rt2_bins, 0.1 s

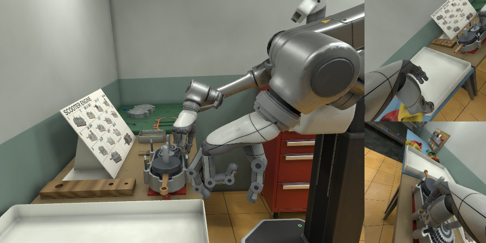R 530 122 866, 4 2 -100, 50 86 4, 5, tips 16 37 134, 18 67 135, 7 48 68, -11 47 60. L 459 599 1002, 0 0 -100, -97 25 0, 58, tips 13 -14 134, 26 -88 135, 7 -88 135, -11 -44 71. Base. Camera 527 974 1243, 1 -96 -30, -100 0 -4

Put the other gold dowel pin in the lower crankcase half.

0 128 128 134 128 128 128 240 128 128 128 128 127 128 128 128 129 128 128 129 128 128 128 128 128 128 111 128 128 128 128 128 128 128 128 128 128 128 128 128 128 128
